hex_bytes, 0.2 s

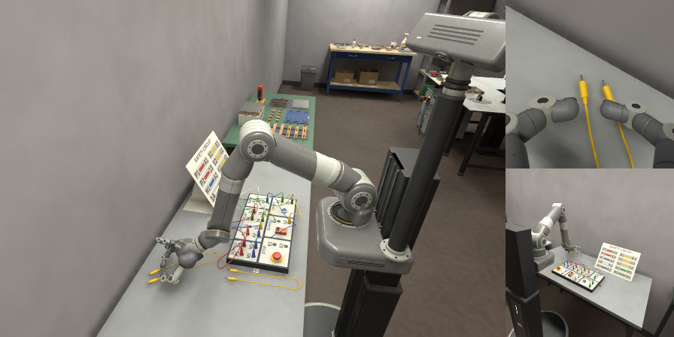R -322 935 792, -78 61 -13, -27 -15 95, 22, tips 0 -24 158, 30 125 157, 0 22 160, -30 122 159. Base. Camera 1844, 1 51 86, 100 -2 0

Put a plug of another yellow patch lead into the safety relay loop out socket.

7DF7E790F800800800DA4800800800800800800800800800800800800800800800
